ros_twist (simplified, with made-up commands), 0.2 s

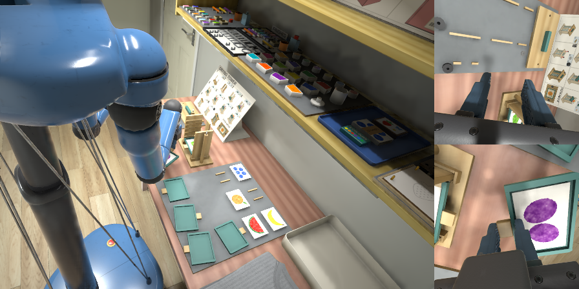R 397 99 93, 0 0 -100, -95 -31 0, 25. L 420 379 210, 53 0 -85, 82 -23 51, 46. Base. Camera -145 -694 954, 56 52 -64, 77 -62 17

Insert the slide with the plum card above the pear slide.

right_twist: {linear: {x: -0.021, y: 0.148, z: 0.014}, angular: {x: 0.00, y: -0.01, z: 0.55}}
right_gripper: {position: 0.019}
left_twist: {linear: {x: 0.000, y: 0.000, z: 0.000}, angular: {x: 0.00, y: 0.00, z: 0.00}}
left_gripper: {position: 0.046}
cmd_vel: {linear: {x: 0.000, y: 0.000}, angular: {z: 0.00}}
